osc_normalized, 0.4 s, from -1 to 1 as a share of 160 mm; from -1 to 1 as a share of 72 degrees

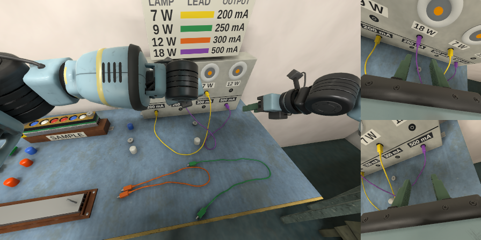R 570 -273 151, 62 28 -73, 15 -96 -24, 45. L 598 -14 186, 73 -5 -69, 15 -96 24, 41. Base. Head 0 46. Camera 212 0 458, 70 0 -72, 0 -100 0

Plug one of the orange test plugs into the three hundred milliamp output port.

[-0.299, -0.047, 0.192, 0.000, -0.006, -0.004, 0.12, -0.193, -0.029, 0.017, -0.001, -0.003, -0.001, 0.09, 0.000, 0.000, 0.000, 0.000, 0.000]
